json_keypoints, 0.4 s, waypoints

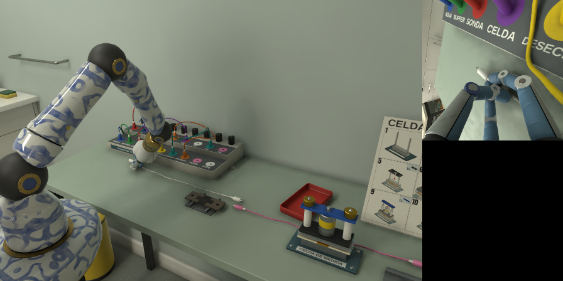R 538 152 15, 11 70 -71, -11 -70 -71, 9, tips 0 22 118, 7 -3 140, -7 -2 140. Base. Camera -262 -752 626, 75 52 -41, 55 -83 -5
{"arm": {"points": [524.3, 67.8, 99.5, 539.6, 161.8, 25.0, 536.4, 141.6, 4.5], "thumb": [0.0, 22.0, 117.7], "index": [7.3, -2.7, 140.5], "middle": [-7.4, -2.2, 140.1]}, "base": [0.0, 0.0, 0.000]}

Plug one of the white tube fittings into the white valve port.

{"arm": {"points": [529.6, 67.0, 126.1, 542.5, 160.0, 49.8, 539.7, 137.8, 28.5], "thumb": [0.0, 21.6, 118.4], "index": [-8.6, -3.9, 130.9], "middle": [8.7, -3.3, 130.1]}}
